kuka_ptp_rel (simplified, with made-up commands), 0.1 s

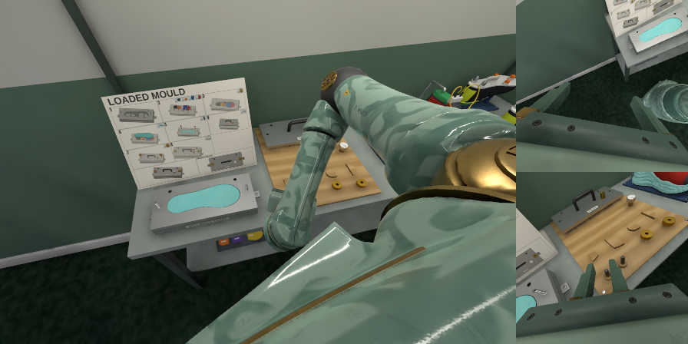R joints 83 35 -142 134 96 -155 59, 306 -324 84, 49 -66 -57, -80 -59 0, 26. L joints 37 105 -8 137 -98 78 -37, 365 324 399, 53 -20 -83, -77 -53 -36, 110. Torso joints 390. Base. Head -37 52. Camera 109 -45 589, 49 -37 -79, -60 -80 0

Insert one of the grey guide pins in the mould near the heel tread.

R: PTP_REL {A1 -1.37, A2 1.55, A3 1.13, A4 -0.97, A5 -2.85, A6 1.13, A7 -3.23}
L: PTP_REL {A1 -0.12, A2 -0.01, A3 0.18, A4 0.04, A5 -0.02, A6 0.04, A7 0.07}
